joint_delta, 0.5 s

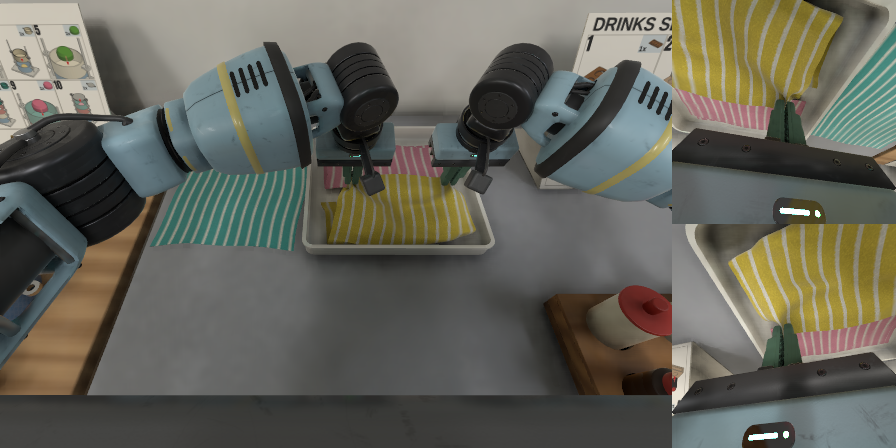R joints 98 38 -71 98 64 -91 54, 577 -201 78, 24 0 -97, -1 100 -1, 3. L joints 106 5 -81 78 62 -90 70, 577 -27 82, 27 0 -96, 0 100 0, 2. Torso joints 393. Base. Head 0 55. Camera 191 0 486, 57 0 -82, 0 -100 0

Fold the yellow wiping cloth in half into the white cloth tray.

R527546507624450502569501 L546528487625449475588501 B500500500
